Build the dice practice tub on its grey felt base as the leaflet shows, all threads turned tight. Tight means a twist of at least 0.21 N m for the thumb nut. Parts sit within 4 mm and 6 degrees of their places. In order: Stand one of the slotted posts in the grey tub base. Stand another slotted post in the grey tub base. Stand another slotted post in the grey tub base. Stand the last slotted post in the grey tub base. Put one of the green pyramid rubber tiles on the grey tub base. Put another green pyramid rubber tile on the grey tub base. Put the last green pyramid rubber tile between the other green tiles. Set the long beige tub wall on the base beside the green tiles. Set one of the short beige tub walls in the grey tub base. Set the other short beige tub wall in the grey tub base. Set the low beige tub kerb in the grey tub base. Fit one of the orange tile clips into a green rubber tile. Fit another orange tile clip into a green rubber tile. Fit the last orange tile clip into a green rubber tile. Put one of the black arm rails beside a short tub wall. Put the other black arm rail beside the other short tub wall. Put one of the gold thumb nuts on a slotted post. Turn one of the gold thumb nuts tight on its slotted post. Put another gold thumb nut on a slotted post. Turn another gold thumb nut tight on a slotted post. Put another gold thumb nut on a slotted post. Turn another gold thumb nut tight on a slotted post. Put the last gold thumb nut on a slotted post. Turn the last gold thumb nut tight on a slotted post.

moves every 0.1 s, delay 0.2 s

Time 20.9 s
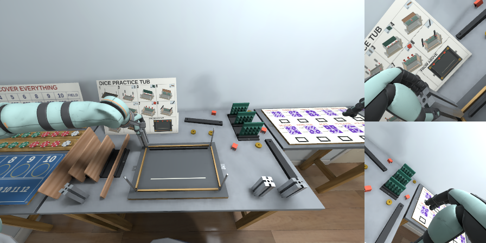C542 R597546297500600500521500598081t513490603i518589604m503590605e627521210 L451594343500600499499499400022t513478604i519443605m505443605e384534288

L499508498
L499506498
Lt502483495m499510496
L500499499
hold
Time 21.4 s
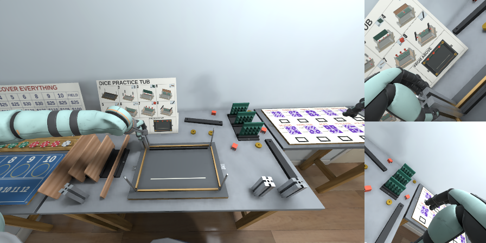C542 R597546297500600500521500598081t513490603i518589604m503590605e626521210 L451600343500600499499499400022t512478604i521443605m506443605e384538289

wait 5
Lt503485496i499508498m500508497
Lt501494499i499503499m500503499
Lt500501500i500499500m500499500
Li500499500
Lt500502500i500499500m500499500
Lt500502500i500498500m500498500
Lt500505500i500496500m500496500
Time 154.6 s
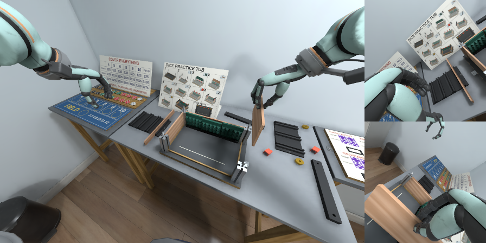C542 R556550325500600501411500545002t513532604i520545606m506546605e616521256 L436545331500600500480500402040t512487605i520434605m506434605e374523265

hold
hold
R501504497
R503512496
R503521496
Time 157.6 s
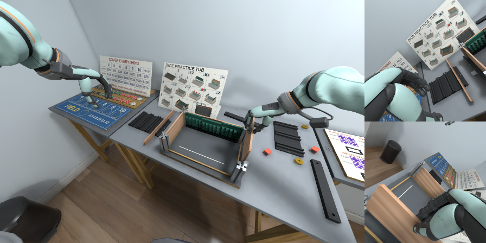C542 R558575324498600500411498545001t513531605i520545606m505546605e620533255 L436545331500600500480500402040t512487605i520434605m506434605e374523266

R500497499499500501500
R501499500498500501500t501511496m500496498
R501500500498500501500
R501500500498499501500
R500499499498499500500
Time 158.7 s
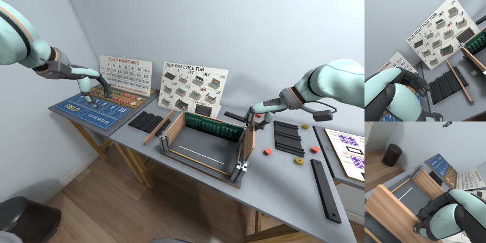C542 R558573324496600496410499544002t513531604i520545605m506546605e619532256 L436545331500600500480500402040t512487605i520434605m506434605e374523266

R500497498501502499500
R500498498
R499499497501501500500
R499499498501501499500
R500499498501502499500
R500499498
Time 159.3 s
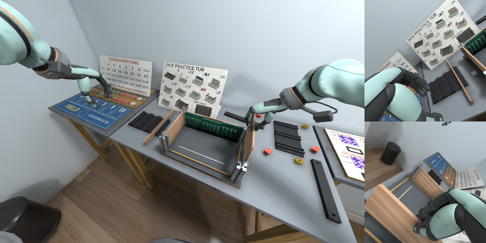C542 R558573324497600497411499546002t513531604i520545605m506546605e619531255 L436545331500600500480500402040t512487605i520434605m506434605e374523266

R500499498501501500500
hold
hold
hold
R500500499500500499500
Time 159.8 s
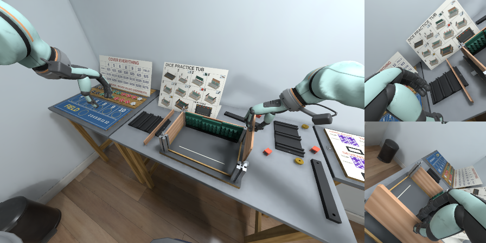C542 R558573324498600498412499548002t513531604i520545605m506546605e620531254 L436545331500600500480500402040t512487605i520434605m506434605e374523266

R500501499501499499500
R500502499
R500504499
R500505499
R501505499
hold
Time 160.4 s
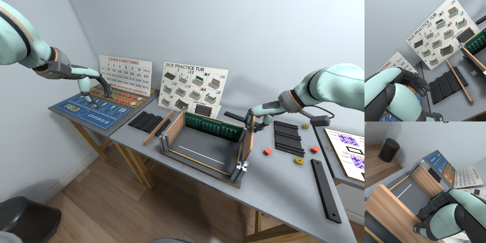C542 R557575324499600499412499548002t513531604i520545605m506546605e620531254 L436545331500600500480500402040t512487605i520434605m506434605e374523266

hold
hold
R499503498
R499508498
R500512499500500499500
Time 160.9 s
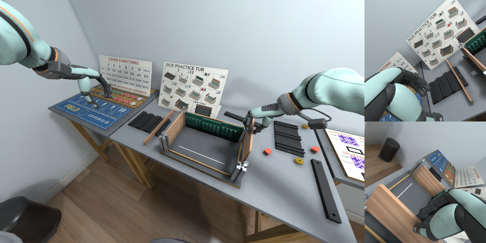C542 R558576324499600499412499548002t513531604i520545605m506546605e620532254 L436545331500600500480500402040t512487605i520434605m506434605e374523266

R500515499
R500513499
R500509498501500500500
R500504498
hold
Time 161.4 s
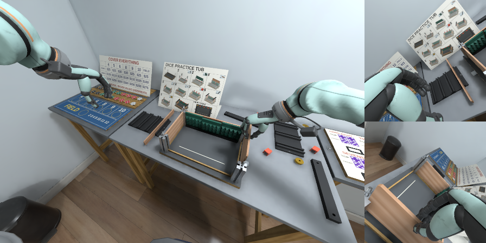C542 R557584324500600499412500548002t513531604i520545605m506546605e620536255 L436545331500600500480500402040t512487605i520434605m506434605e374523266

R500499499
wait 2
R500498499
R500501499
R500507499
R500513499500501500500
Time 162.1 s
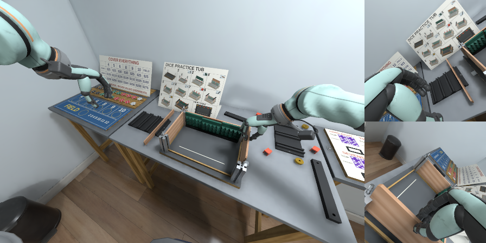C542 R557585324500600500412500548002t513531604i520545605m506546605e620536255 L436545331500600500480500402040t512487605i520434605m506434605e374523266

R501516499
R501515499
R500512499t501512496i499494498m499496499
R500508499
R500506499
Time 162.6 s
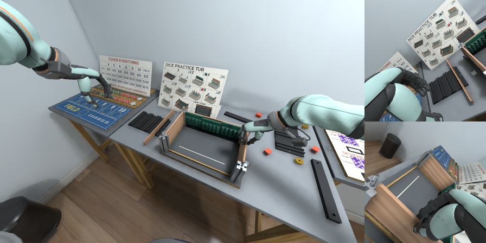C542 R558593324500600500412500548002t513531604i520545605m506546605e621540256 L436545331500600500480500402040t512487605i520434605m506434605e374523266

R500504499
hold
hold
Rt501508497i499495498m500497498
Rt500503499i500498499m500499499
Rt500499500i500501500m500501500
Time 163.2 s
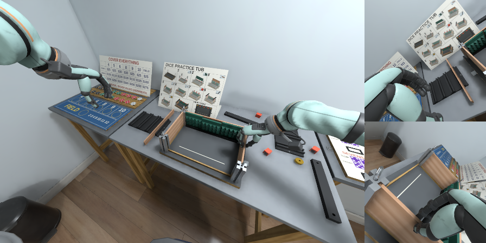C542 R558596324500600500412500548002t513531604i521545606m506546605e621541256 L436545331500600500480500402040t512487605i520434605m506434605e374523266

Rt500499500i500502500m500502500
Rt500498500i500502500m500502500
Rt500498500i500503500m500503500
Rt500495500i500507500m500506500
Ri499506500
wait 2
R500498498 L500499499t500496500i500503500m500503500
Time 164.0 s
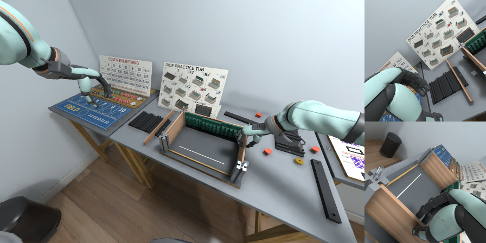C542 R558596324500600500412500548013t513526605i521552606m506552605e621541256 L436545331500600500480500402040t512487605i520434605m506434605e374523266

R501493498 L502502502500498500500t500494500i500505500m500505500
R502487498500502500500t500498500i500502500m500502500e500490498 L504505505500495500500m500505500
R505482496500505500500t500492500i500508500m500508500 L506510508500492500500t500495500i500505500m500505500
R509480493500508500500t500488500i500512500m500512500 L507515512500490500500t500496500i500504500m500505500
R511481491500510500500 L510519516501487500500t500499500i499500500m500501500
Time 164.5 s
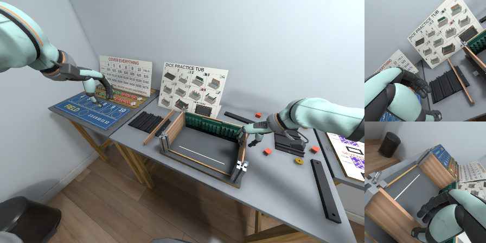C542 R558593324500600500414500550018t513524605i520555606m506555605e621539255 L438547333500600499485499401031t513482605i520439605m506439605e375524268

R511482491500511500500 L512522519501485500500t500494499i500502500m500503499
R511484491499510500500 L513524521500483500500t500499500i500500501m500501500
R512484491500510500500 L514526522500482500500t500495499i500503500m500503499
R513484491500511500500 L513527523501482501500t500501500i500502500m500501500
R513483490500512500500 L513526522501482501500
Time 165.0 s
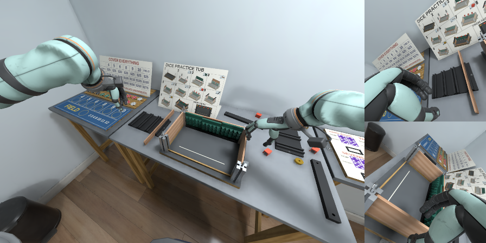C542 R565583319500600500426500567040t513513605i520566606m506566605e625531245 L444561345500600499516499401022t513477604i520442606m506443605e383532287

R515480488500514500500 L513526522501482500500
R517478487500516500500 L513526522501482500500
R518477486500517500500 L513527522501482500500
R519476486500517499500 L513527523501482500500
R519476486499518499500 L513526522500482500500
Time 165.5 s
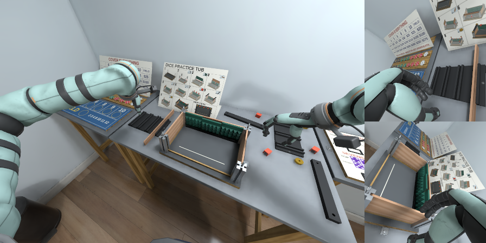C542 R573573313500600500445500584041t513513605i520566606m506566605e626526235 L451575356500600499546500411022t513478604i520443605m506444605e394538299

R518476486499518500500 L513525522500483500500
R518476486500517500500 L511523520501484500500
R518477486500517500500 L509520517501486500500
R518476486500518499500 L508517514501488500500
R518476486500517499500 L507516513501489500500
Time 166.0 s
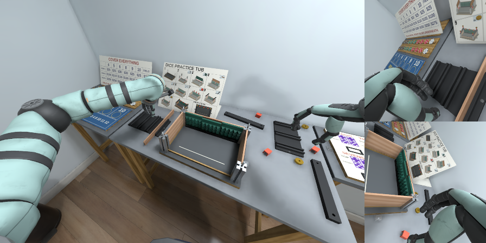C542 R584560305500600500480500598041t513513605i520566606m506566605e627522219 L458591370500600499574500432022t513478604i520443605m506444605e414545311

R517477487500516500500 L507517513501489500500
R516478488500516500500 L507518513500490500500
R514481489499514499500 L507519513500490499500
R511485491499511499500 L506520511501491499500
R507488494500508500500 L503517507501494500500
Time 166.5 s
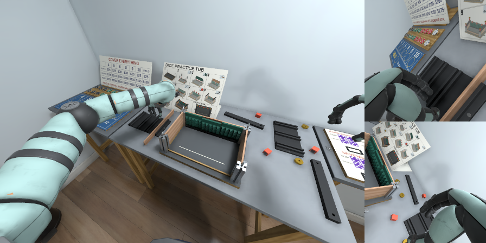C542 R594548299500600500511500599041t513513605i520566606m506566605e626521212 L463601378500600499586500449022t513478604i520443605m506444605e428551315

R505491495500505500500 L501513503501497500500
R502495496 L500506500
R499497498500501499500
hold
R499499499500500500500
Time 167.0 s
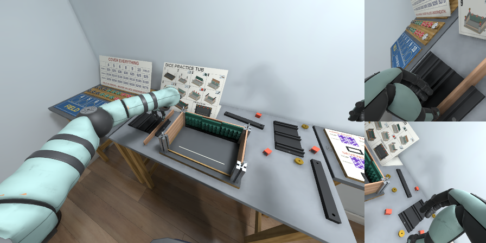C542 R597545297500600500520500598041t513513605i520566606m506566605e626521210 L464608380500600500589500454022t513478604i520443605m506444605e433554315

hold
hold
hold
R498498499 L498499498
hold
L498498499
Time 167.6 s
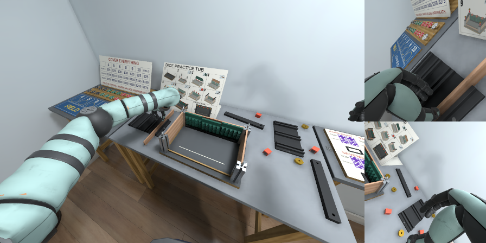C542 R597545297500600500520500598041t513513605i520566606m506566605e626521210 L464608380500600500589500454022t513478604i520443605m506444605e433555315

hold
hold
hold
L499503499
L499508499
L498512499
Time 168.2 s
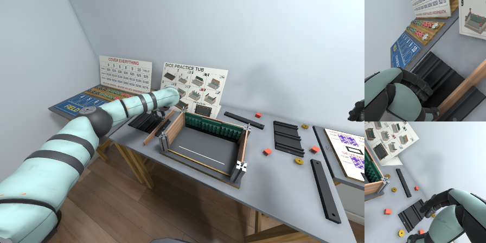C542 R596545297500600500520500598041t513513605i520566606m506566605e626521210 L464608380500600500589500454022t513478604i520443605m506444605e433554315

L499513499t500498500i500503500m500502500
L499512498i500501500m500501500
L499510498t501494499i500503499m500502499
Lt500499500i500501500m500500501
Lt500497500i500502500m500501500
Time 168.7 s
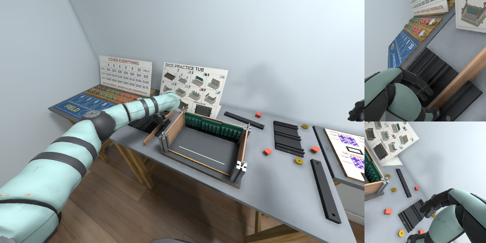C542 R596545297500600500520500598041t513513605i520566606m506566605e626521210 L464615380500600500589500454019t513476604i520445605m506445605e434559315

L499498499t500501501m500501501
Lt500497500i500504500m500505500
Lt500496500i500505500
Lt500495500m500505500
Li500505500m500505500
Lt500496500i500505500m500505500
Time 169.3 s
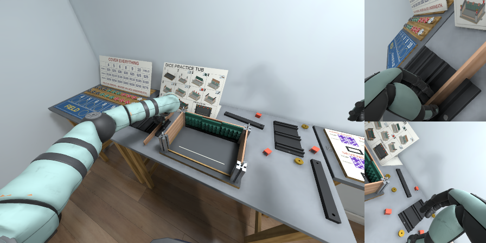C542 R596545297500600500520500598041t513513605i520566606m506566605e626521210 L464616380500600500589500454011t513473604i520449605m506448605e434559315

Lt500496500i500505500m500505500
Lt499500500i500502500m500506500
Lt500496499i499502499m500502499
Lt500492497i499503498m499502498
Lt501488496i499504498m499502497
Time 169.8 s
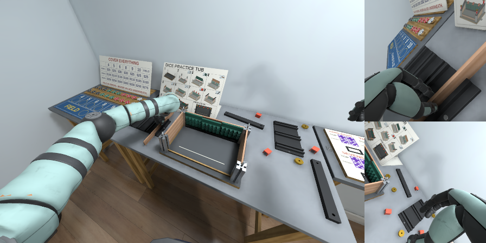C542 R596545297500600500520500598041t513513605i520566606m506566605e626521210 L464616380500600500589500454003t513470605i520454606m506454606e434559315

hold
Li499505499m500505498
hold
Li499506498
hold
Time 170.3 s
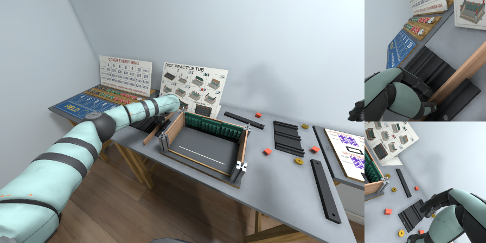C542 R596545297500600500520500598041t513513605i520566606m506566605e626521210 L464616380500600500589500454002t513468604i520454606m505454605e434559315

L499492499
L499485499
L499476498
L499468498
L499459499
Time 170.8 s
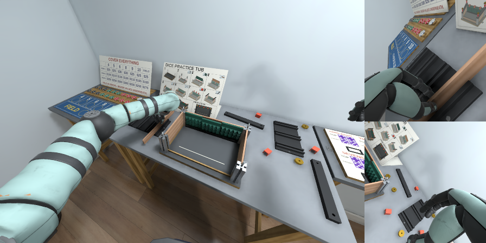C542 R596545297500600500520500598041t513513605i520566606m506566605e626520210 L464612380500600500589500454002t513469604i521455605m506454605e432556315

L500454499
L500456499
L500461498
L501463496500501500500
L502465495500503500500
